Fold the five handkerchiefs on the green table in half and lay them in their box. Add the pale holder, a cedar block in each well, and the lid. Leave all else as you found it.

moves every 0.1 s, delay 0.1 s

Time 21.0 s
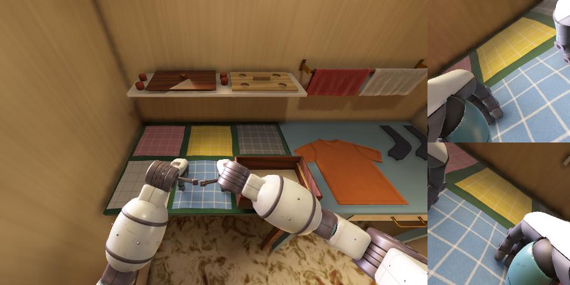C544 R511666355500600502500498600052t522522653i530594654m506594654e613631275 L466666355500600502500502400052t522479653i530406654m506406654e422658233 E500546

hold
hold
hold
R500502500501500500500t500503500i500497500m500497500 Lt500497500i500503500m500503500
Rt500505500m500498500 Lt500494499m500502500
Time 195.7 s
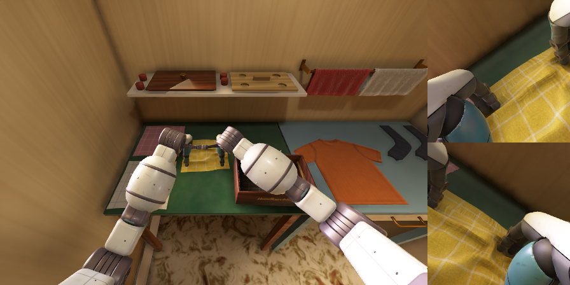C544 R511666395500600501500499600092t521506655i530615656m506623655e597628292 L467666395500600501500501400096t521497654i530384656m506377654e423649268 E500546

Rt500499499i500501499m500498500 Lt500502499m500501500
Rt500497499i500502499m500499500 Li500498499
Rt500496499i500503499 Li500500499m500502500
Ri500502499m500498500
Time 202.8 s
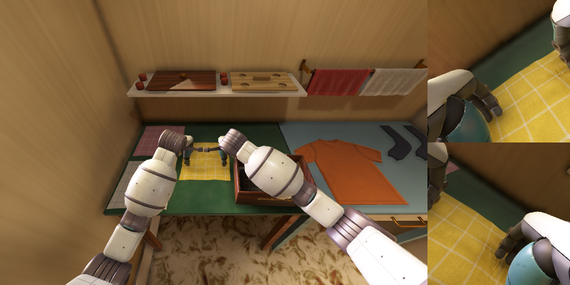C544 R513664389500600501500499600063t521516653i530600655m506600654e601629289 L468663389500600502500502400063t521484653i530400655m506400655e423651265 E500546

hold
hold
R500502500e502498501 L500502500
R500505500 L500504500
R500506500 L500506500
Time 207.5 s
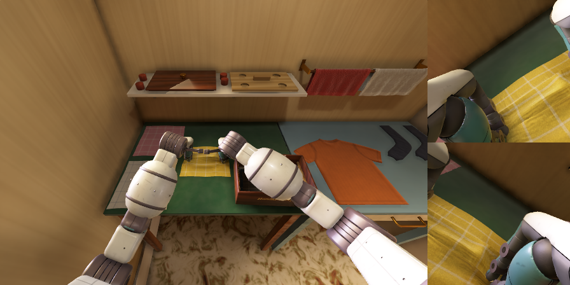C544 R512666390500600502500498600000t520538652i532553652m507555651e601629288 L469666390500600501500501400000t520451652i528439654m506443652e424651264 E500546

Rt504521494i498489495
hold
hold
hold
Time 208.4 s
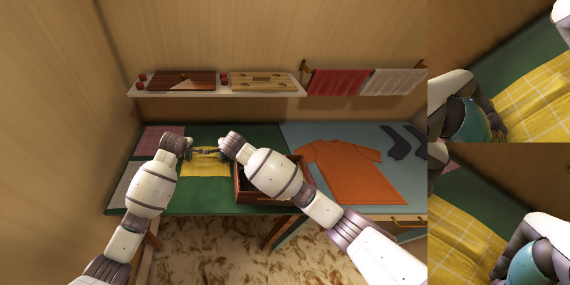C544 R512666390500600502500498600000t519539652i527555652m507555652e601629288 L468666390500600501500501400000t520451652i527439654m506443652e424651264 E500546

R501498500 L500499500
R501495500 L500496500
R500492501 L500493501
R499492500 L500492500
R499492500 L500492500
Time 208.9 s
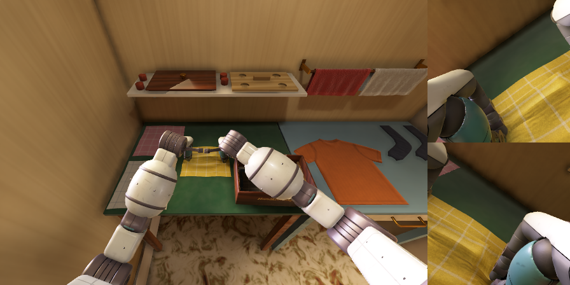C544 R513664390500600502500498600000t519539652i527555652m507555652e601629289 L468665390500600501500501400000t520451653i527439654m506443652e424651265 E500546

R500493500499500500500 L500492500
R500492500 L500492500
R500493500 L500493500t503486495i502507496m500498499
L500495500
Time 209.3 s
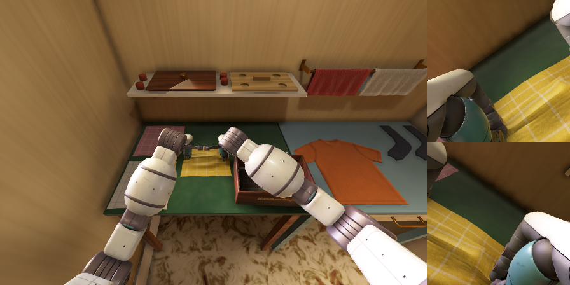C544 R513661390500600501500499600000t519539652i527555652m507555652e601628290 L468661390500600501500501400000t520451653i527439654m506443652e424651266 E500546

Lt503483494i502509495m500499499
Lt503487496i501508497m499500500
Lt501495498i500503499m499498501
Lt500502500i500499500m499496502
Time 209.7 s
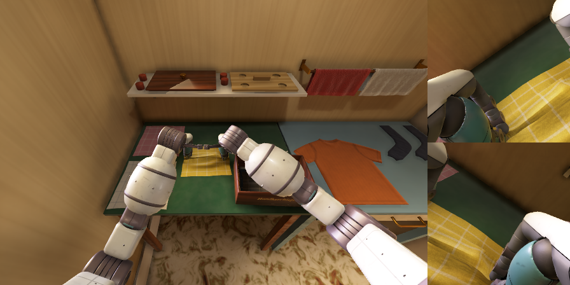C544 R513660390500600501500499600000t519539652i527555652m507555652e601627290 L468660390500600501500501400000t521448652i531437654m506440652e424650266 E500546

R500502499 L500501500
R500504499 Lm500498501
R500507498 L500502500
R500508499 L500502500t502491497i500506498m501503499
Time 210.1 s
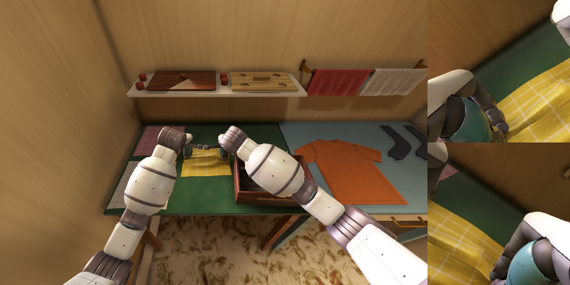C544 R513661389500600501500499600000t519539652i527555652m507555652e601628290 L468660390500600501500501400000t520451652i531435654m505436654e424650266 E500546

R500508498 L500502500t503482493i499513495m501506497
R500507498 L500502500t503481492i499513494m501506496
R500506498e502500499 Lt502490496i499508497m500503498
Lt501498499i499502499m500500501
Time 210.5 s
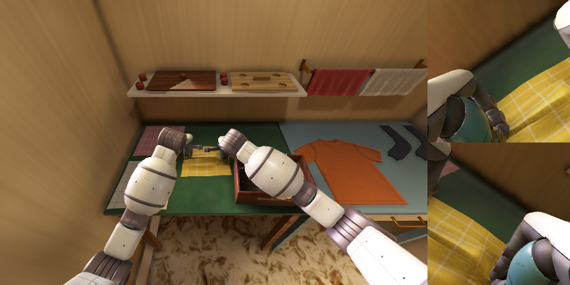C544 R513664389500600501500499600000t519539652i527555652m507555652e601629289 L468661390500600501500501400000t520448651i531437654m506439653e424650266 E500546

Lt500504501i499498501m500498502
Lm500498501
Lm500499500
hold
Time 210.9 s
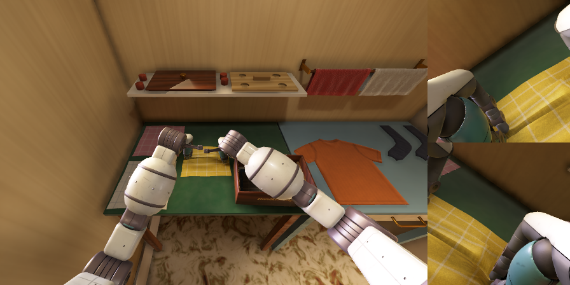C544 R513665389500600501500499600000t519539652i527555652m507555652e601628289 L468661390500600501500501400000t520451652i531435655m506437654e424650266 E500546

Lt502491497i500506497m500503498
Lt503481493i499513494m501506497
L500499500t504478491i499515493m501507496
Lt503486495i499509496m501504498
Lt501495498i499504499m500501500
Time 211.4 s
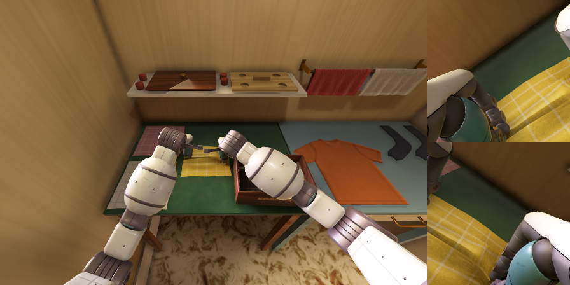C544 R513665389500600501500499600000t519539652i527555652m507555652e601628289 L468661390500600501500501400000t520447651i532438653m506438653e424650266 E500546

Lt500502501i499499501m499499501
Lt500504501i499498501m499499501
Rt505520494m500497498 Li500499500m500499500
Rt504514496i502496498m499504500 Lt500506501i500495501m500494501
Rt503502499i503514502m499516502 Lt500513501i501486502m500487501
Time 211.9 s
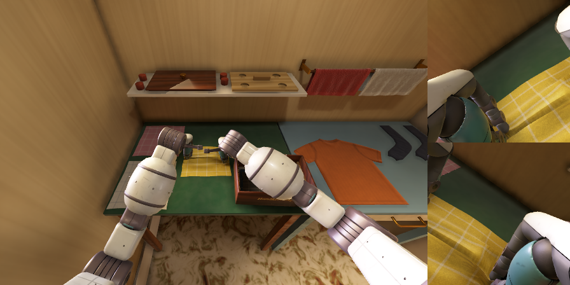C544 R513665389500600501500499600000t519539652i527556652m507556652e601628289 L468661390500600501500501400000t520451652i531435655m506437654e424650266 E500546

Rt503494501i502525502m500521502 Lt500517501i500481501m500485500
Rt503490502i502523502m500524502 Lt501514500i499484500m500487499
Ri501518501m500514501 Lt501507500i499492499m500490500
Rt500496501i500507500m500508500
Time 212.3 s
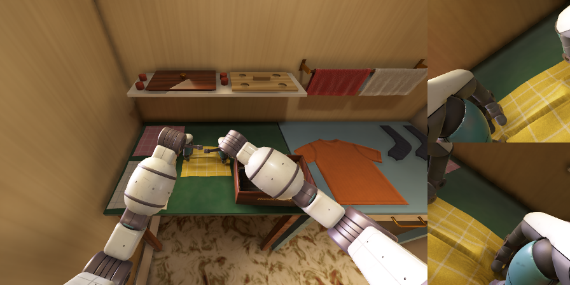C544 R513665389500600501500499600020t522536652i529577654m506576654e601628289 L468661390500600501500501400026t520467653i531418656m506422654e424650266 E500546

Rm500503500
Rm500502500
Li499500500
Rm500499500 Lt501499501i499501500
Rm500499500
hold
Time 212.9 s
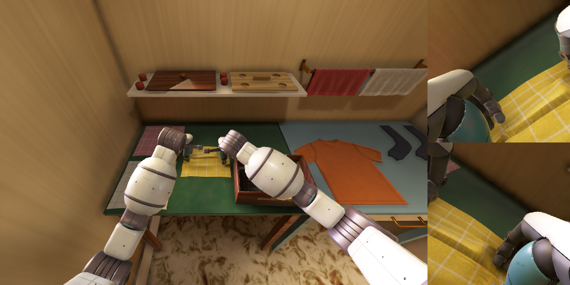C544 R513665389500600501500499600031t522532653i529584654m506584654e601628289 L468661390500600501500501400032t521469653i530416655m506416655e424650266 E500546

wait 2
R500496500501500500500t500497500i500504500m500504500 L500499499501500500500t500503500i500497500m500497500
R499492499502500500500t500493500i500507500m500507500 L499498498t500506500i500494500m500494500
R499490498503500500500t500491500i500508500m500509500 L499498496502500500500t500509500i500491500m500491500
R499491497503500500500 L499498494503500500500
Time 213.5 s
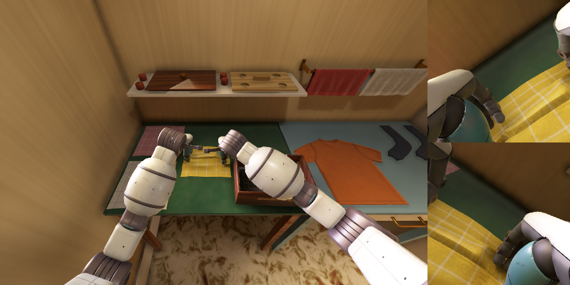C544 R512663389500600503500497600037t522529653i529587654m506587654e602628288 L468660389500600502500502400036t521470654i530414655m506413655e423651265 E500546

R499495492503500500500 L499499489504500500500
R499498487504500500500 L499500485505500500500
R499502481505500500500 L499502481505500500500
R499501479505500500500 L499503479504500500500e490506475
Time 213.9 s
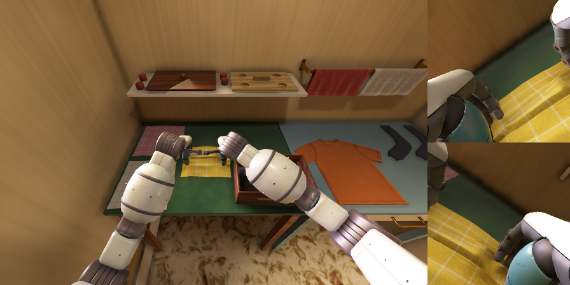C544 R512661386500600507500493600049t522523653i529592654m506593654e603629286 L468660386500600508500508400049t521477654i530407655m506407655e422652259 E500546

R499502480503500500500 L499503481503500500500
R499503484502500500500e507502491 L499504485502500500500
R500508489 L500508489
R500511493 L500511493
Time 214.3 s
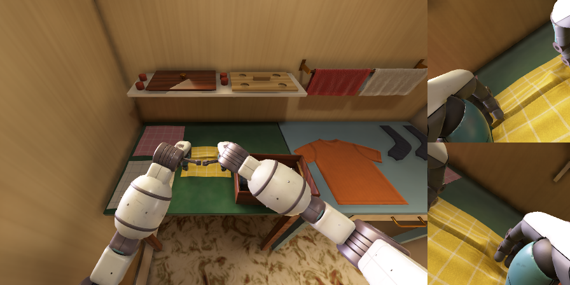C544 R512661378500599513500487599049t522523653i529592654m506593654e606631281 L467661378500599513500513401050t521477654i530407655m506407655e419654251 E500546

R500512496 L500512496
R499510498 L500510498
R500505499
R500505499
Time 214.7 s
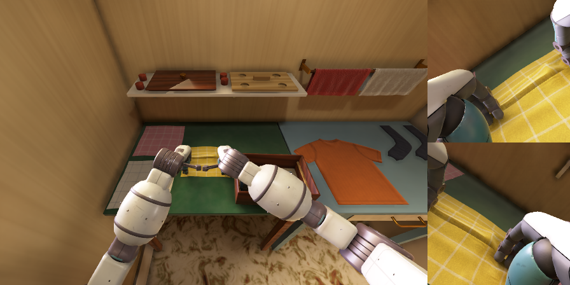C544 R512665376500599513500487599049t521523653i529592654m506593654e607632279 L467665376500599513500513401049t522477653i530407655m506407655e418655247 E500546

L500504501
Lt500502500
Rt500497500
L500504500t500502500
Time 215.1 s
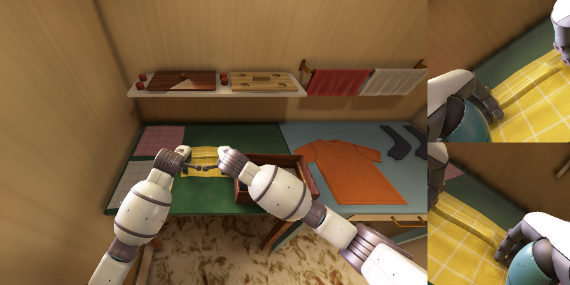C544 R512665376500599512500488599047t521525653i529592654m506593654e607632279 L467665376500599512500512401049t521476653i530407655m506407655e418655248 E500546

R500504498 L500504498
R500504495t500496501 L500503495t500503500
R500504492 L500503492
R500504490t500493501 L500503490t500505501
R500504489t500491501 L500503489t500506501
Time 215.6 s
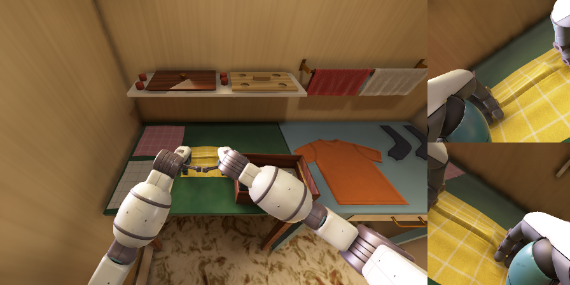C544 R512665374500599512500488599044t521528652i529592654m506593654e607633277 L467665374500599512500512401047t521474652i530407655m506407655e418655246 E500546

R500504489t500490501 L500503489t500507501
R500504489t500490501 L500503489t500508501
R500504488t500490501 L500503489t500508501
R500504488t500490501 L500503488t500509501
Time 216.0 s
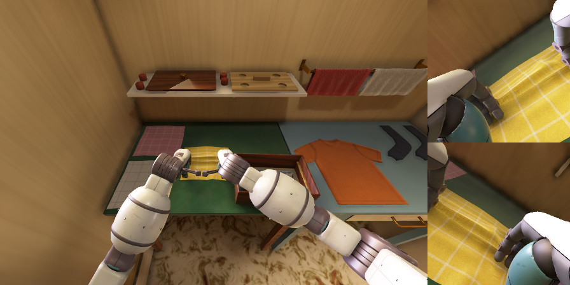C544 R512665370500599513500487599046t521526653i529592654m506593654e608634275 L467665370500599513500513401047t521474653i530407655m506407655e418656242 E500546

R500504488t500490502e505500494 L500503488
R501504488t500490501 L500503488t500509501
R501505488t500491501 L500504489
R500505488t500492501 L500504488
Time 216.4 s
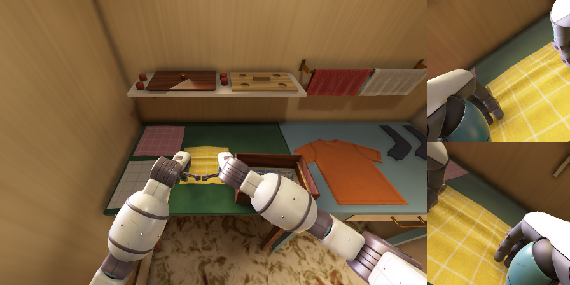C544 R512665366500599513500487599050t522523654i529592654m506593654e610634273 L467665366500599513500513401049t521477653i530407655m506407655e417656239 E500546

R500505488 L500504489
R500505489 L500504489
R500505490 L500504491
R500505492t499492500 L500504492
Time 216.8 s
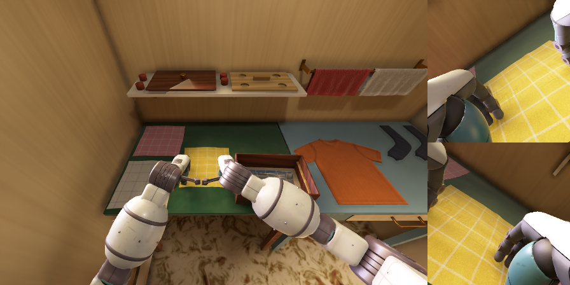C544 R512665362499599513500487599049t522523654i529592654m506593654e611634271 L467665362500599512500512401050t521477653i530407655m506407655e416657235 E500546

R500505494t499492500 L500504495t500508501
hold
R500505498
Rt499493500
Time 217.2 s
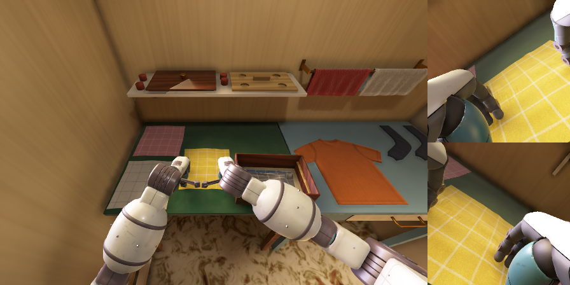C544 R512665360500599513500487599051t522521654i529592654m506593654e611635270 L467665360500599512500512401050t521477654i530407655m506407655e416657233 E500546

Rt499494500
L501504499
Rt499492500i500503500m500503500 Lt500509500i500499499m500499500
R500502500t499488500i500507500m500506500 L501501500500500500500t500513500i500495500m500495500
R500498501499500499500t499483499i500510500m500509500 L501498502499500500500t500517500i500492500m500492500
R501496504498500500500t499480499i500511500m500510500 L501495504498500500500t501519499i500489500m500490500
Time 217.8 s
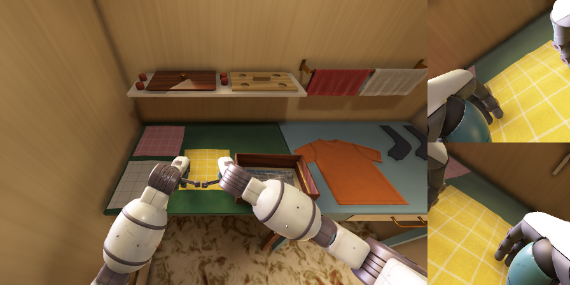C544 R512665360500599512500488599061t521516653i530597655m506597654e611635270 L467665360500599512500512401059t521484654i530404655m505404655e416657233 E500546

R501494507497500500500t500489499m500508500 L501494507498500500500t501514499i500491500m500491500
R502496509497500500500t501502500 L501496509497500500500t500501500
R501498511497500500500t501507501e498495511 L501499511497500500500t500494500
R501501514498500500500t501507501e498495511 L501500514498500500500
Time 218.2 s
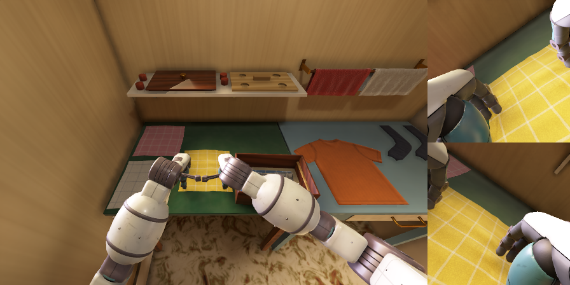C544 R512663362500600508500492600082t521504653i530606655m506606654e610634272 L468663362500600508500508400083t522497653i530394655m505394655e417657238 E500546

R501501516498500500500 L501501516498500500500t500495500
R501501517498500500500 L501501518498500500500
R501500517498500500500 L501501518498500500500
R501501516498500500500 L502501517498500500500
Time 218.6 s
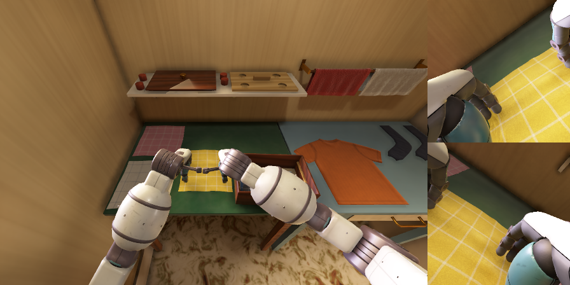C544 R512663369500600505500495600077t521509653i530606655m506607654e609632277 L468663369500600505500505400077t522491653i530394655m505393655e419656245 E500546

R501501516498500500500 L502501516498500500500
R501502515 L502501515498500500500
R501503513499500500500 L501503514
R501503510499500500500 L500503511499500500500
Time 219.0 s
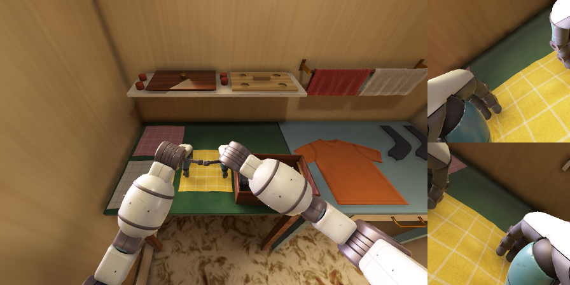C544 R513664375500600502500498600077t521509653i530606655m506607654e606631281 L469663375500600502500502400077t522491653i530394655m505393655e421655252 E500546

R501502507499500500500 L500503507
R501502504 L500501504
R500501501
hold
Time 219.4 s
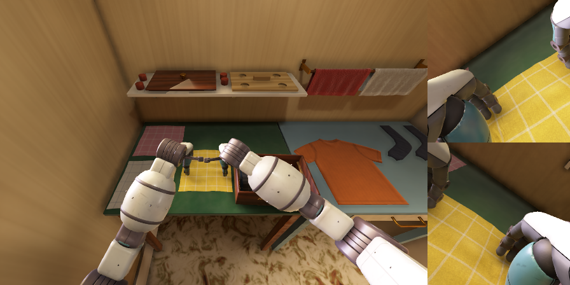C544 R513664377500600501500499600077t521509653i530606655m506607654e605631282 L469664378500600501500501400077t522491653i530394655m505393655e422654255 E500546

L500501499
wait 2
R500501500 L500501500
R500502500 L500502500
R500503500 L500503500
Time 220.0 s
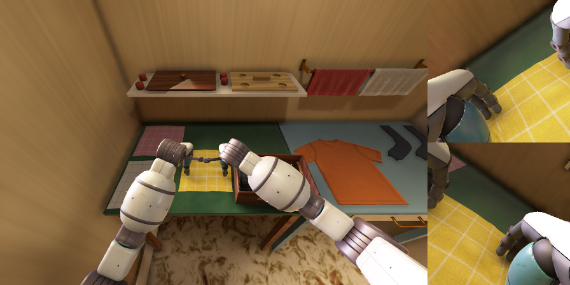C544 R513664377500600501500499600077t521509653i530606655m506607654e605631282 L469664378500600502500502400077t522491653i530394655m505393655e422654255 E500546

R500504500 L500504500
L500504500
R500503500 L500503500
hold
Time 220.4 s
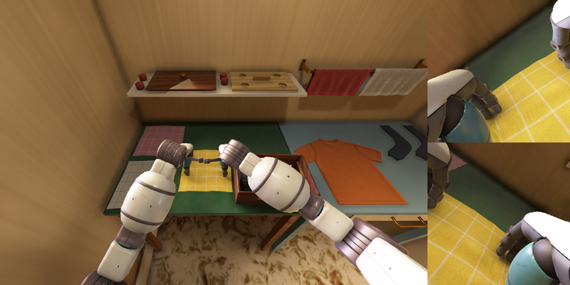C544 R513666377500600501500499600077t521509653i530606655m506607654e605631282 L469665378500600501500501400077t522491653i530394655m505393655e422654255 E500546

hold
hold
L500501500499500500500
hold
hold
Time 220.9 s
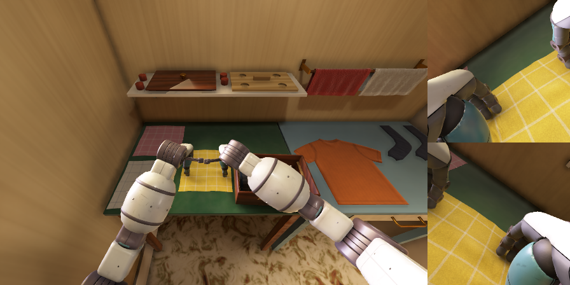C544 R513666377500600501500499600077t521509653i530606655m506607654e605631282 L469666378500600501500501400077t522491653i530394655m505393655e422654255 E500546

hold
Rt500502500i500499500m500498500 Lt500498500i500502500m500502500
Rt500503500i500497500m500499500 Lt500496500i500501500m500501500
Rt500504500i500496500m500498500 Lt500499500i500500499
Rt500504500m500498500 Lt500498500
Rt500504500i500497500m500497500 Lt500495500i500503500m500503500
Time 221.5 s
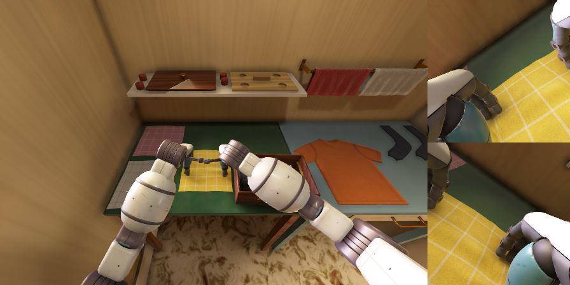C544 R513666377500600501500499600073t522511653i530604654m506606654e605631282 L469666378500600501500501400074t522489653i530395655m505394655e422654255 E500546

Rt500504500i500497500m500497500
Rt500504500i500497500m500497500
Rt500504500i500497500m500497500 Lt500497500i500503500m500504500
Rt500504500i500497500 Lt499497500
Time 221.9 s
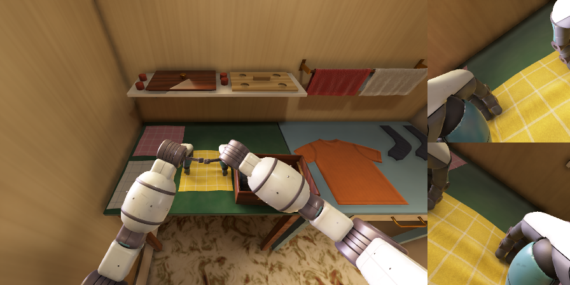C544 R513666377500600501500499600065t522515653i529600655m506602654e605631282 L469666378500600501500501400067t522484653i530398655m505396655e422654255 E500546

Rt500504500i500497500m500497500 Li500503500
Rt500504500m500497500 Lt500497500i500503500m500503500
Rt500504500i500497500m500497500 Lt500497500m500503500
Rm500497500 Lt500497500i500502500m500504500
Lt500497500i500502500
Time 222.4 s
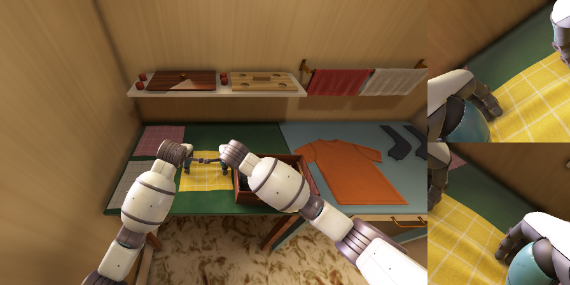C544 R513666377500600501500499600058t522519653i529596655m506598654e605631282 L469666378500600501500501400059t522480653i530401655m505399655e422654255 E500546

Rm500498500 Lt500499500m500503500
Lm500503500
R500500500t500501500 Li500501500
R500497500i500499500m500499500e502497502 L500497500e497498502
R500494499e503496503 L500494500e497498503
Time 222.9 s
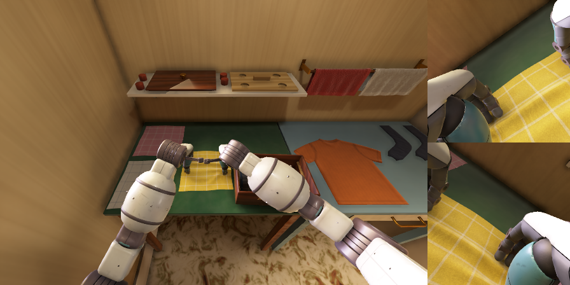C544 R513666377500600501500499600055t522520653i529595655m506596654e605631282 L469666378500600501500501400055t522478653i530403655m505403655e422654255 E500546

R500491499 L500491499i500501500m500501500e498498504
R500493498499500500500t500497500i500504500m500503500 L500492499t500504500i500498500m500498500
R500495499m500504500 L500494499
hold
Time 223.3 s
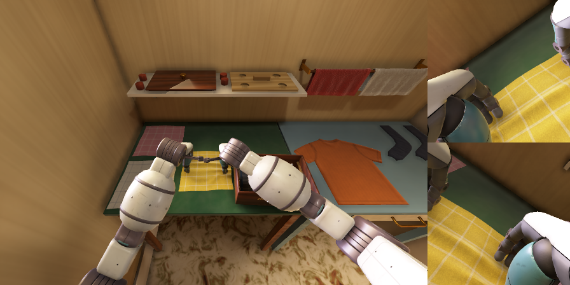C544 R513663377500600501500499600054t522520653i529595655m506595654e606630283 L469663378500600501500501400055t522479653i530404655m506404655e421653256 E500546

R500500500 Lm500499500
hold
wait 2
Rt500503500i500498500m500498500 Lt500498500i500502500m500502500
R500500499t500506500i500495500m500495500 Lt500494500i500505500m500506500
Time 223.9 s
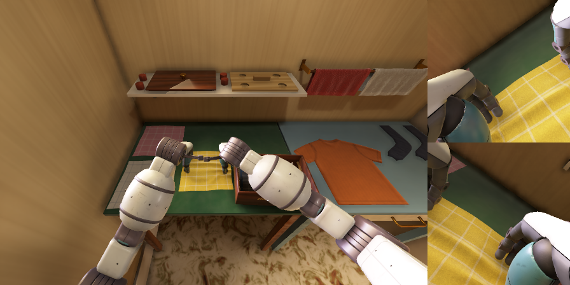C544 R513663377500600501500499600060t521518653i529598655m506599654e606630283 L469662378500600501500501400060t522482653i530402655m505402655e421653256 E500546

R500501498t500510500i500492500m500492500 L500500499t500491500i500509500m500509500
R500501497t500511500i500490500m500490500 L500500498t500489500i500511500m500510500
Rt500511500i500489500m500489500 L500501498t500489500i500511500m500511500
R500500497t500501500i500498500m500499500 L500501498i500505500m500506500
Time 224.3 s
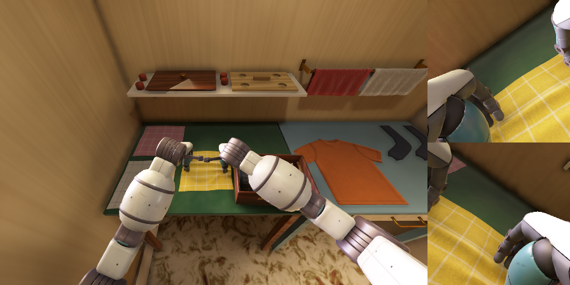C544 R513663376500600501500499600040t522528654i529588655m506589654e606630283 L469662377500600501500501400040t522472653i530412655m506412655e421653256 E500546

R501501497t500509498i500493499m500497499 L500501498t500497500i500504500m500504500
R501501497t500501500i500498500m500498500 L500500498
R500501497t500502500m500499500 L500500498t500494499i500507499m500504499
R499500497t501510497i500494498m500496499 L500500498t499500500i500501500m500501500
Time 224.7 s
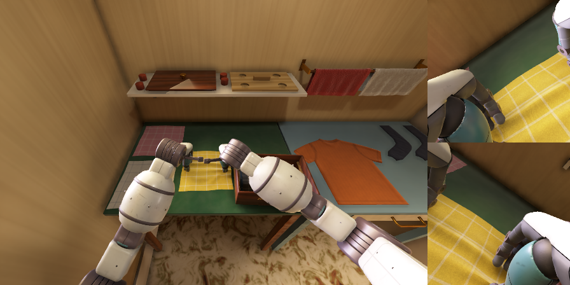C544 R513663375500600501500499600029t522534653i529582654m506585654e606630282 L469663376500600501500501400029t522467653i530418655m506417655e421654255 E500546

R500500497t500501500i501499500m500498500 L500501498t500499500
R500500498t500502500i500498500m500499500 L500500498
Rt500507498i500495499m500498499
R499500499t500497501i500501501m500501501 L500500499
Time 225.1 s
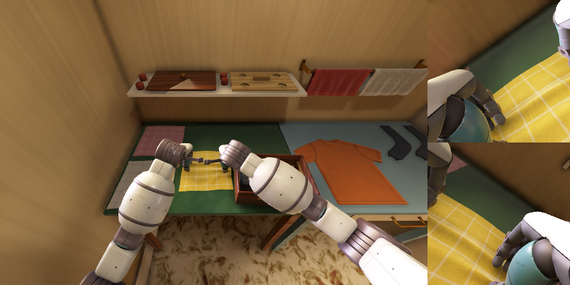C544 R513663374500600501500499600024t522537653i530580654m506583654e607631281 L469663375500600501500501400027t521466653i530419655m506418655e421654255 E500546

R500500499i500503501m500499501
Rt499493502
hold
hold
